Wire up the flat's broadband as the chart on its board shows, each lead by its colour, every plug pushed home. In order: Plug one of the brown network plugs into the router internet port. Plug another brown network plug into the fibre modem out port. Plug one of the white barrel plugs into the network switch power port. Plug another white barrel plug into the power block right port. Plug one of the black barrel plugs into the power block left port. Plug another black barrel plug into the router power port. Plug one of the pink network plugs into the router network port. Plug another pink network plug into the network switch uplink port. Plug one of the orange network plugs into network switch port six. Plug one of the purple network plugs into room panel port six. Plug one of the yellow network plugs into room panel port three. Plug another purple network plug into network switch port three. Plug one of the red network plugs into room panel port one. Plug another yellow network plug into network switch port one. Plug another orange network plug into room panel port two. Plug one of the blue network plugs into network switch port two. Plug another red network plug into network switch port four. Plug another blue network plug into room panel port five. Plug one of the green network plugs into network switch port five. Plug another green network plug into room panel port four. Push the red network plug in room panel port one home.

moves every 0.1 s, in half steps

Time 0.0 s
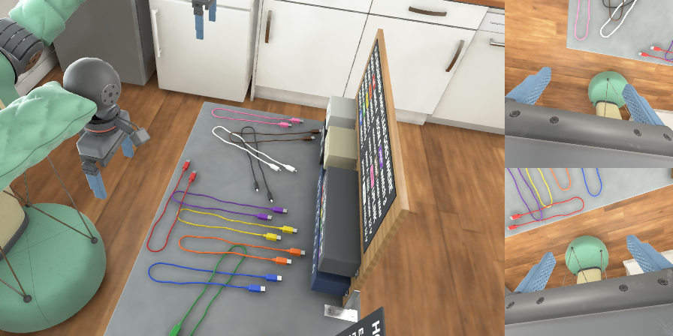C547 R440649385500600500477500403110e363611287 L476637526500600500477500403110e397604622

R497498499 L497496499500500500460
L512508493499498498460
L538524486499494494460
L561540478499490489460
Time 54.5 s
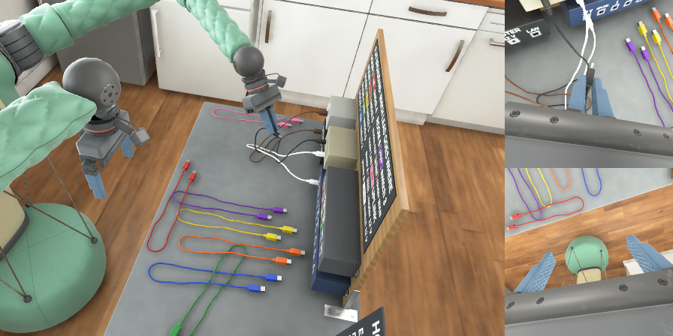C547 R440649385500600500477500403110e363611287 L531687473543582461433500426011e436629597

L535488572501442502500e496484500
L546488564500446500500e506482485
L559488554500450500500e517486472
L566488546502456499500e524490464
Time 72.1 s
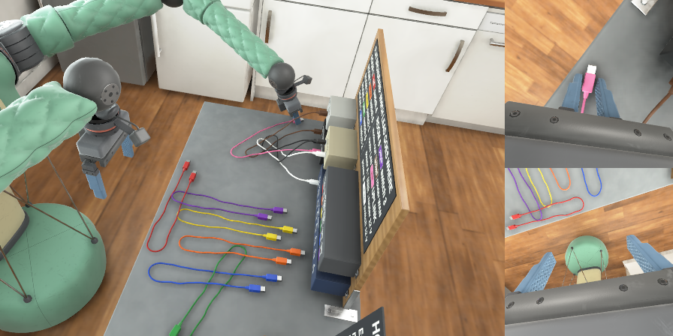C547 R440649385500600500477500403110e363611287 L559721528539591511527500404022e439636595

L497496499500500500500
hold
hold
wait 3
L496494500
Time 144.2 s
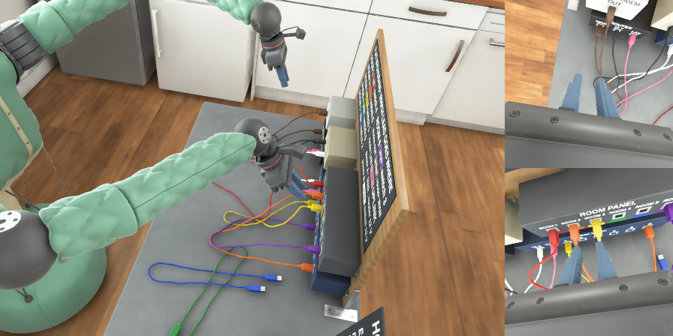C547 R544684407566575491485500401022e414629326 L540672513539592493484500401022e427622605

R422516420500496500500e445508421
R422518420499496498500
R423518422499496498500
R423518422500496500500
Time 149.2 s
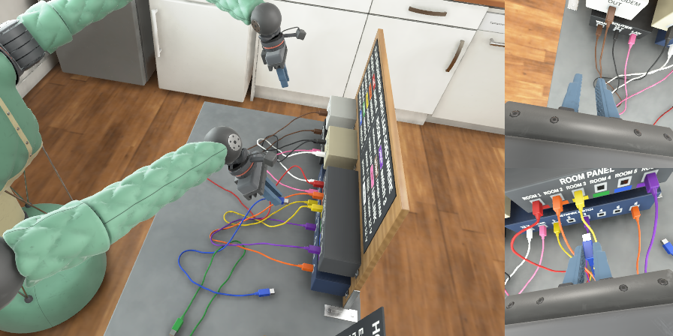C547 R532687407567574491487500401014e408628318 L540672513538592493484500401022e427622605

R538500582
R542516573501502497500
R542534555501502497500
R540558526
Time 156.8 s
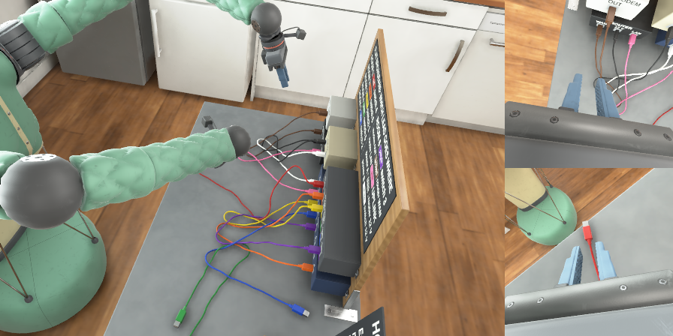C547 R472710458448575540561500579022e423618348 L540672513538592493484500401022e427622604

hold
R496496497
R496496497
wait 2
R488508507
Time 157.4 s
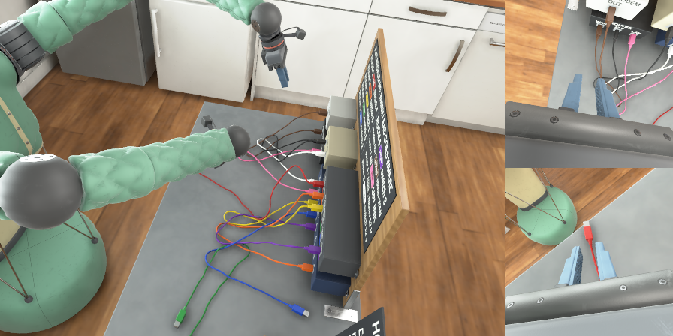C547 R472709458448575540561500579022e422617348 L540672513538592493484500401022e427622604

R478520514500498500500
R469530519500496500500
R468534520500496500500
R471534518
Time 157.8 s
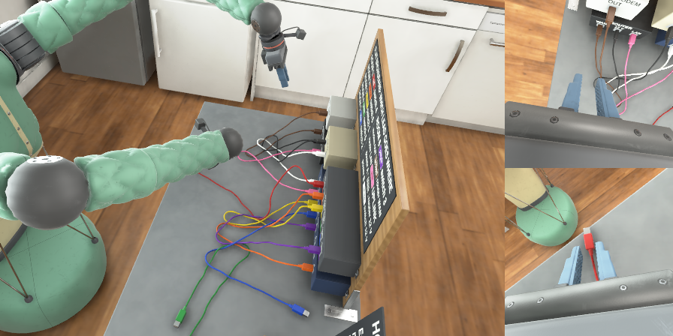C547 R466716462447575539559500581022e424620350 L540672513538592493484500401022e427622604

R476530515500498500500
R482520510
R487512505
hold
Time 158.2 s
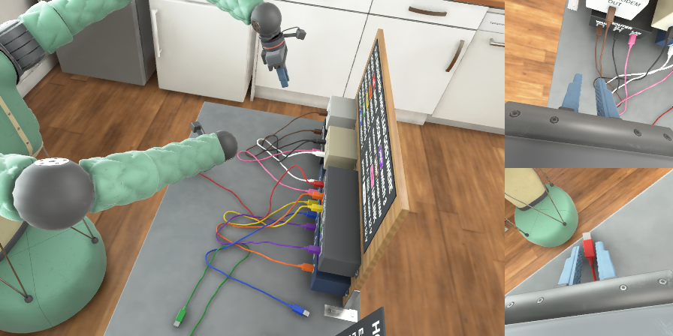C547 R463721464447575539558500581022e425622351 L540672513538592493484500401022e427622604

R497498499
R499496498499500498478
hold
hold
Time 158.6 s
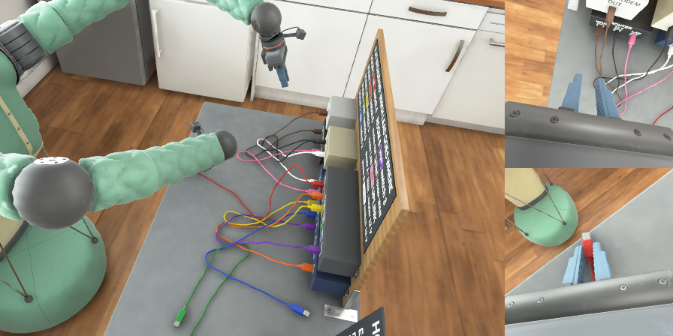C547 R463721464447576538558500581014e425622351 L540672513538592493484500401022e427622604

hold
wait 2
R499474498500498500500
R499452494500492500500
R503438480500478500500
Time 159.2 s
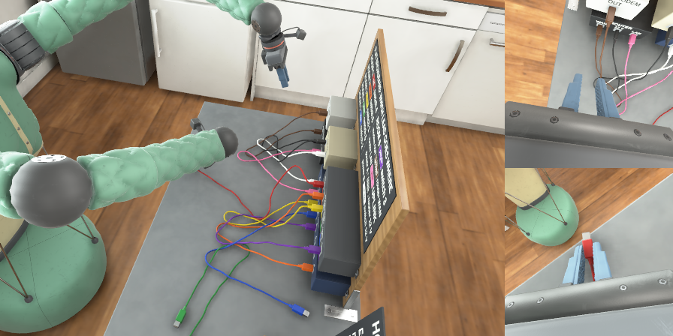C547 R463716464446576537557500583014e424620351 L540672513538592493484500401022e427622604

R505440463500462500500e507494521
R508448448500452500500e509496525
R509460438500448500500
R508468432498446501500
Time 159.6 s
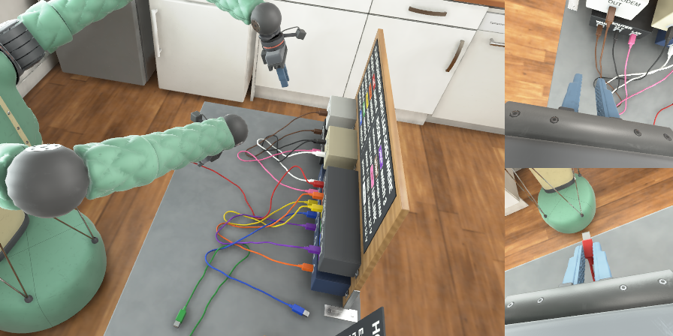C547 R465706454438576519529499596014e424616353 L540672513538592493484500401022e427621604

R509472429498444501500
R509474429498438501500
R512476430500434500500e511502528
R514478431500430500500e509498529
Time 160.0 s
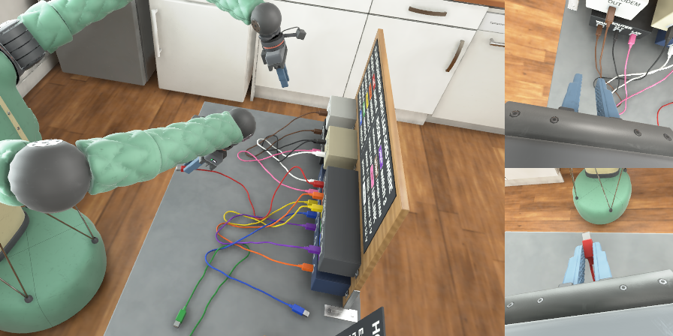C547 R467702442435576495493500600014e424615355 L540672513538592493484500401022e427621604

R518478429500426500500e507496526
R518482429499422498500
R521484429499420498500e497472524
R522486428499416498500e489452526
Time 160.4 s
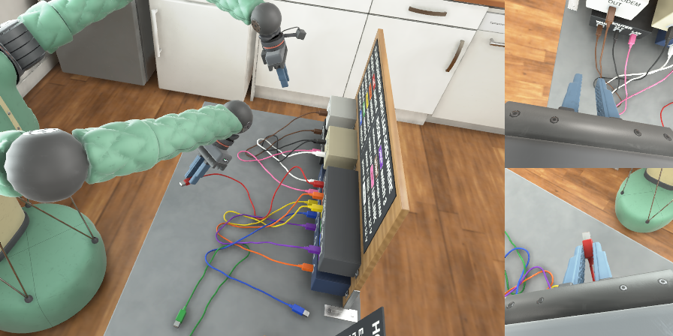C547 R472698425449576459437500578014e423610357 L540672513538592493484500401022e427622604

R523484430497416499500e486458512
R526486431499414498500e484474488
R532488434500414500500e480480472
R540488437500412500500e478482464
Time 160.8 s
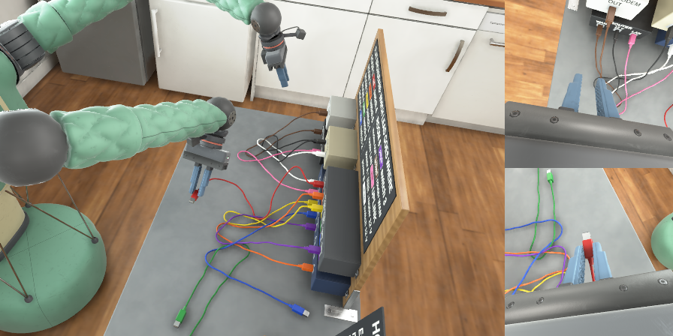C547 R478695412482576437404500528014e418600354 L540672513538592493484500401022e427622604

R545488445500414500500e475486459
R552488453500418500500e477506442
R557488459500420500500e477516437
R564492463500424500500e478518439
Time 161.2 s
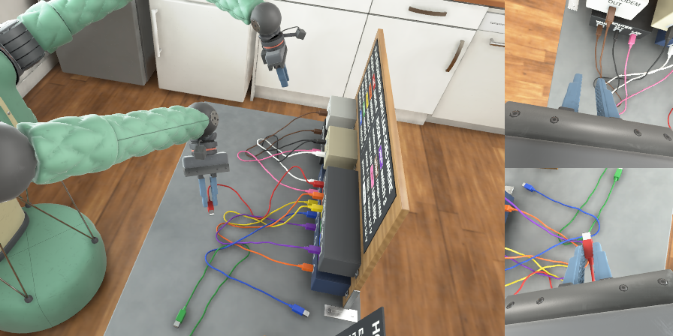C547 R489694402520576438405500469014e411598342 L540672513539592493484500401022e427622604

R567492468500426500500e475514443
R568494474502430499500e477516446
R568496479502434499500e480520452
R570498482500438500500
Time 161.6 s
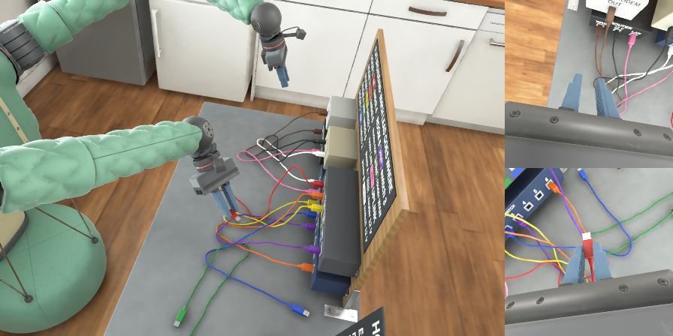C547 R504693396547576455432500427014e405599330 L540672513538592493484500401022e427622605

R571500488500442500500
R571504493502446499500
R572508494502450499500
R573514496502454499500
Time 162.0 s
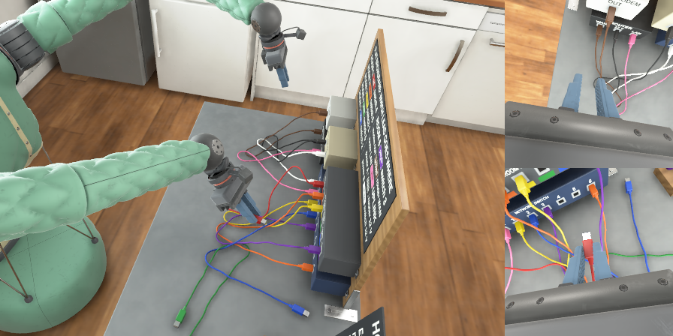C547 R518694394561576476465499407014e402605323 L540672513538592493484500401022e427622605

R576520497502460499500e523546501
R579532495502476499500
R583544493502490499500
R579554498
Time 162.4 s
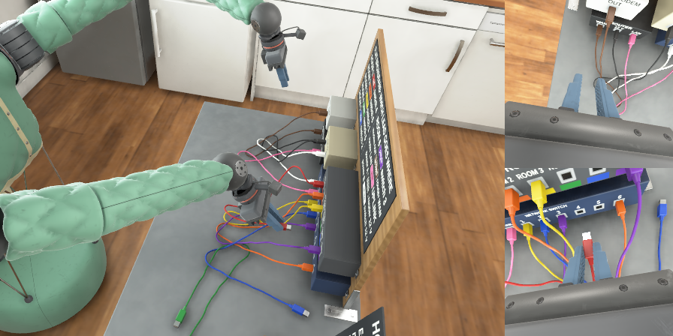C547 R535701394564576489483500401014e408613324 L540672513538592493484500401022e427622605

R573554501
R559544504
R544532501
R523514501
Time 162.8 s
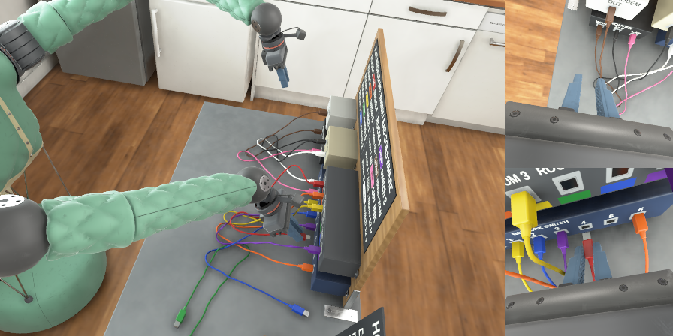C547 R548711394564576489483500401014e415622331 L540672513538592493484500401022e427622605

hold
hold
hold
R497498499
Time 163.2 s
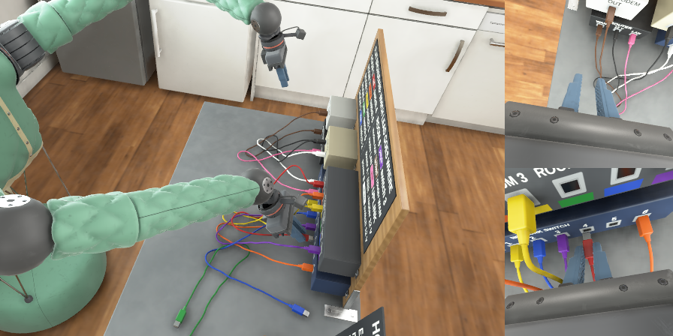C547 R549711394564576489483500401014e416623332 L540672513539592493484500401022e427622605

hold
hold
R497498499
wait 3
R499498498
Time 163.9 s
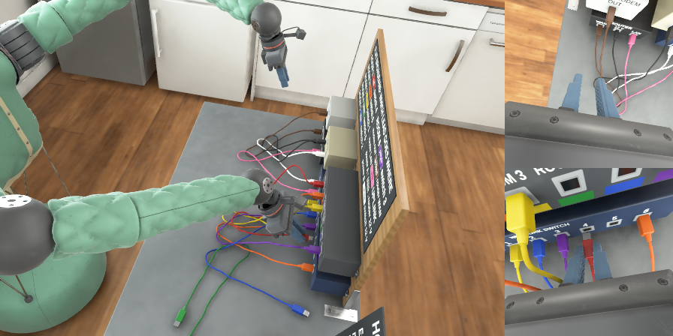C547 R549712394564576489483500401014e416623332 L540672513538592493484500401022e427622605

R503498496500498500500
R504498495
R507498496502498499500
R508498498
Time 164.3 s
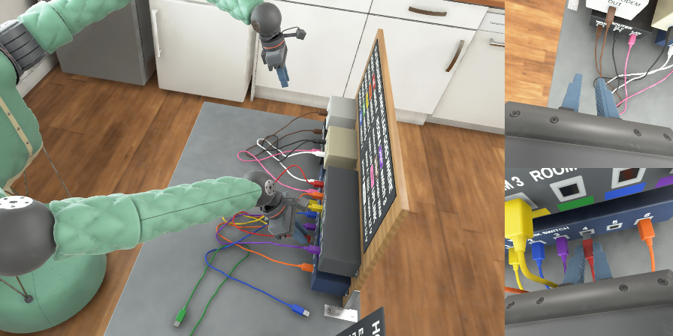C547 R551712394564576490484500401014e416624332 L540672513538592493484500401022e427622605

R510498497
R511498499
R512498498e516514521
R512498498
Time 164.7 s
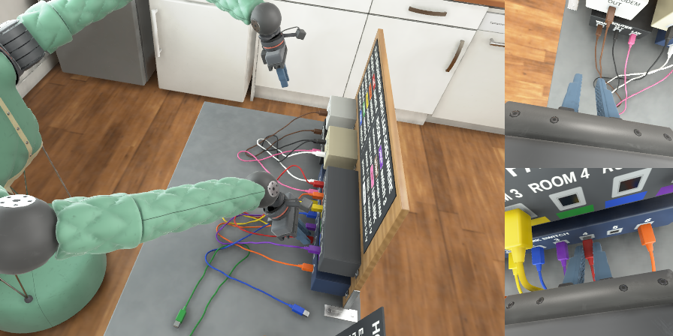C547 R553712393564576490484501401014e417625333 L540672513538592493484500401022e427622605

R512498498
R517498498
R520498496
R517498498
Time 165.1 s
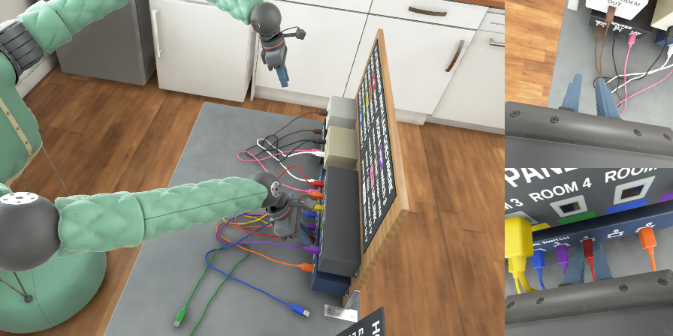C547 R554712393564577490484500401014e418625334 L540672513539592493484500401022e427622604

hold
hold
R508498498
R502498499500498496510
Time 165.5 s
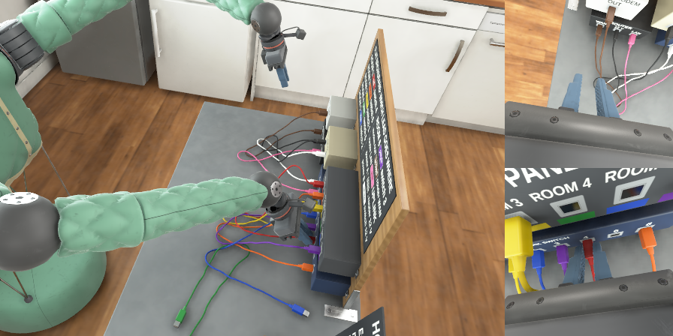C547 R554712393564576490484500401014e418625334 L540672513538592493484500401022e427622604

R500498500500498496508
hold
hold
R493492499
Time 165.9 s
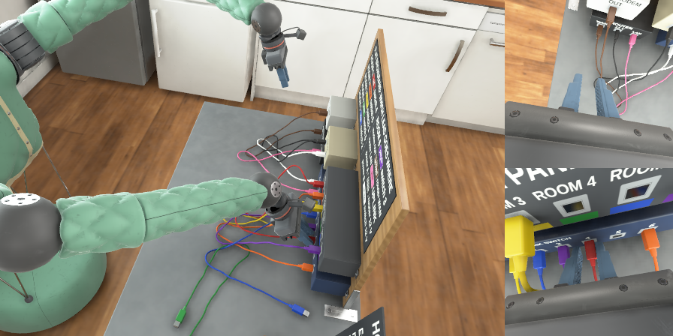C547 R554712393565575491485501401022e418625334 L540672513538592493484500401022e427622605

R477474499
R459454500
R443432500
R432422496500502500500
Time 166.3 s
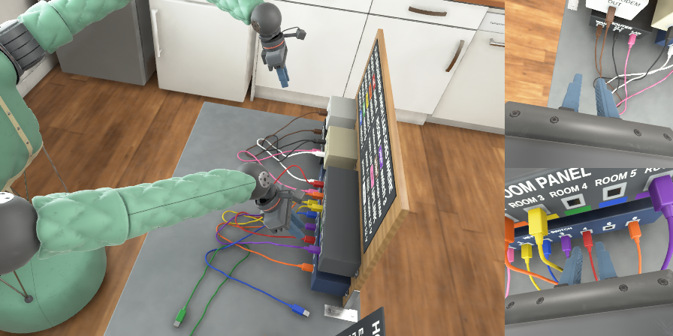C547 R546702393565575490485500401022e413618329 L540672513538592493484500401022e427621605

R430422488500506504500
R431428474502510508500
R442446448503514510500e467470473
R452468421501516511500
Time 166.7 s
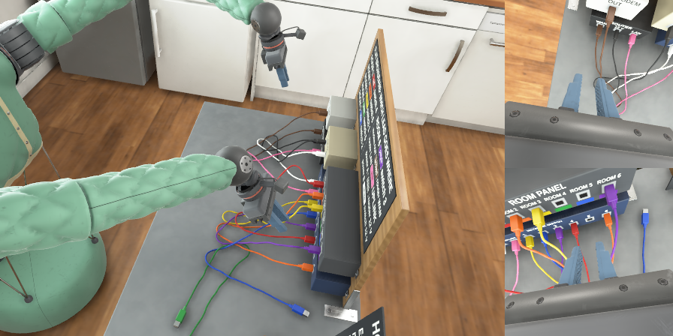C547 R534690388562578487479501402022e403608321 L540672513538592493484500401022e427622605

R466488405501518511500
R477502401503518510500
R496524406503516510500
R514544413503516510500e513538495
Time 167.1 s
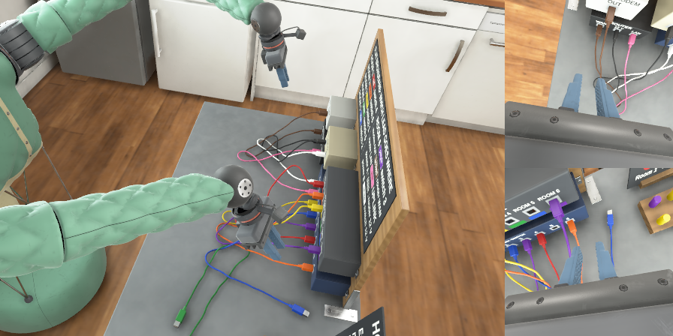C547 R530691369554582482467500406022e397609313 L540672513539592493484500401022e427622605

R525558420503516510500
R529560429502516508500
R527558446504514507500
R524554464503512505500
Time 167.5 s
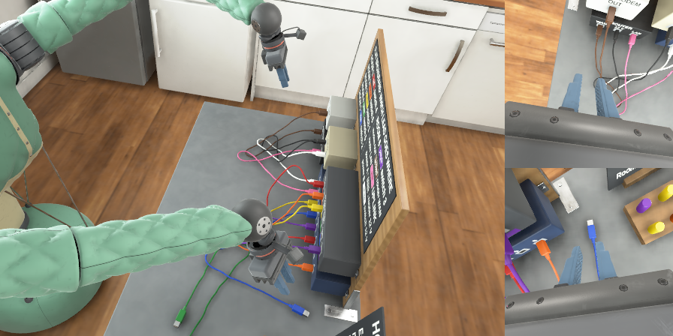C547 R536705353545586478456500410022e400617313 L540672513538592493484500401022e427622605

R514530483
R504508495
hold
hold
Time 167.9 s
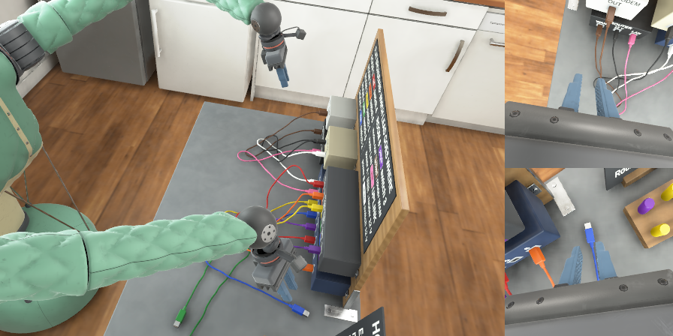C547 R538708352545586477454500411022e403620314 L540672513539592493484500401022e427622605

hold
hold
hold
R498496496
hold
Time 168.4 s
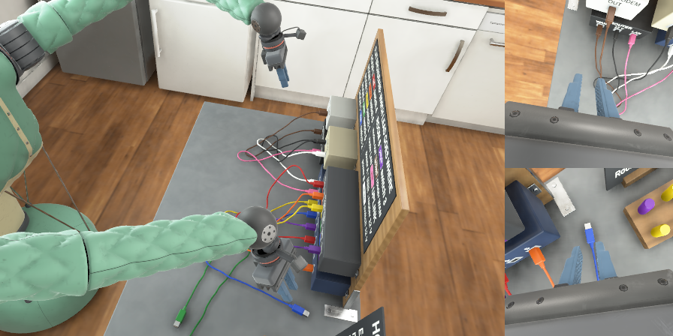C547 R538708352545586477454500411022e403620314 L540672513538592493484500401022e427622605

hold
hold
R504512495
R513526491
R518540488
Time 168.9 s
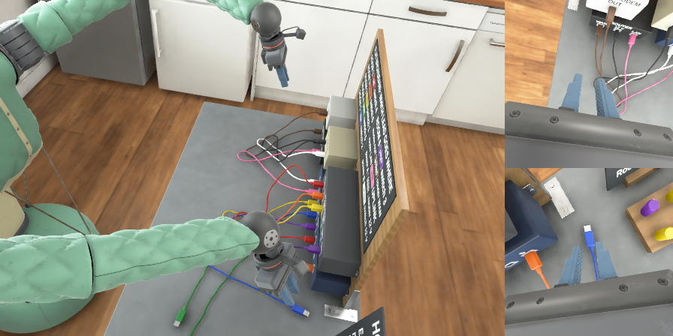C547 R539711351545586477454500411022e404622315 L540672513539592493484500401022e427622605

R520540487500502500500
R517538489
R513530491
R510520492e522528520
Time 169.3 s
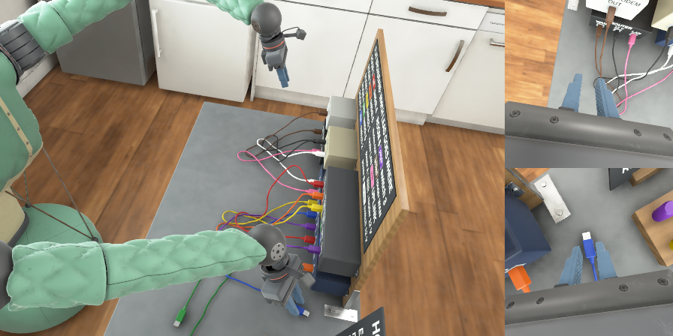C547 R544720348544587477453500412022e407628317 L540672513538592493484500401022e427622605

R506512494e520520519
hold
hold
R497498499
R497498499500500500478
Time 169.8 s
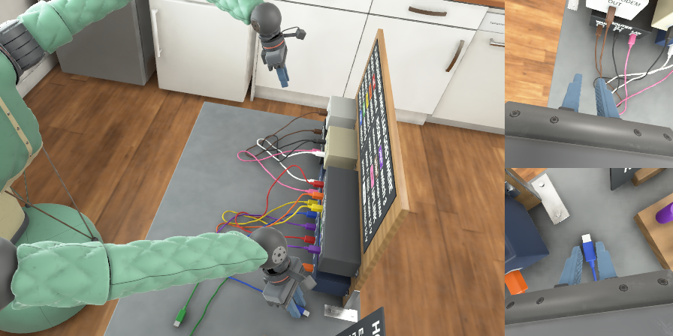C547 R545721348544587477453500411022e408628318 L540672513538592493484500401022e427622605

hold
hold
hold
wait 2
R492486502
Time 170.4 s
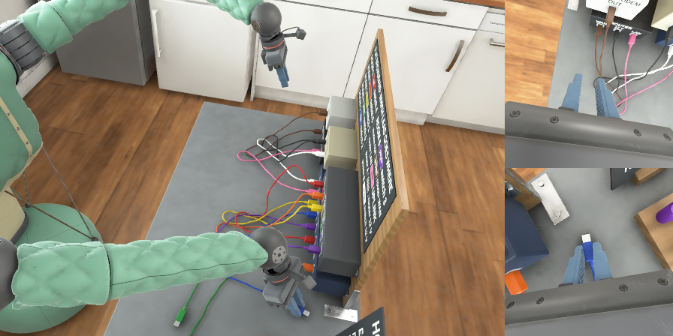C547 R545721348544587477453500411014e408628318 L540672513538592493484500401022e427622605

R483466507
R473440513500496500500
R465422519500490500500
R463410525502486499500
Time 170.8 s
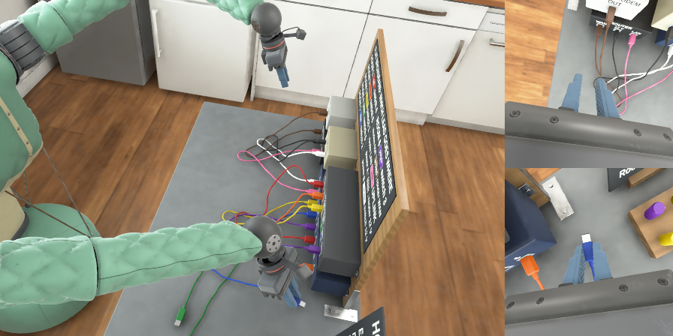C547 R540711351545586478456500410014e404622315 L540672513538592493484500401022e426622605

R465412531501486502500
R468412533501486502500e483466498
R469412540500486500500
R477422549500486500500
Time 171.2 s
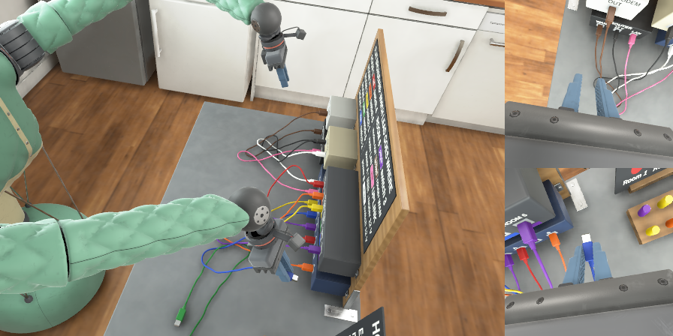C547 R534693358547586483466500406014e397613312 L540672513538592493484500401022e427622605

R491440567501486502500
R509462579500486500500
R523486588500486500500e550508554
R537506580500486500500e558520560
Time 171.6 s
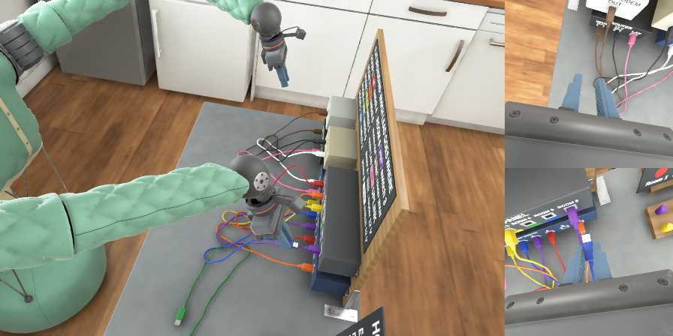C547 R535685373548587488475500403014e401609317 L540672513538592493484500401022e427622605

R552522565502486499500e563536561
R557526537502490499500
R551520511
R536506499
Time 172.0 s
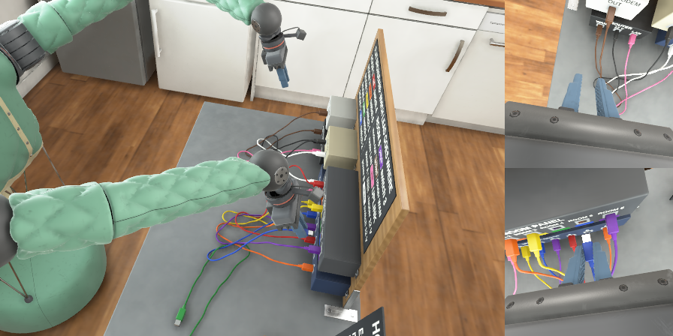C547 R546690383548587491482500402014e410615327 L540672513538592493484500401022e427622605

R514500497
hold
hold
hold
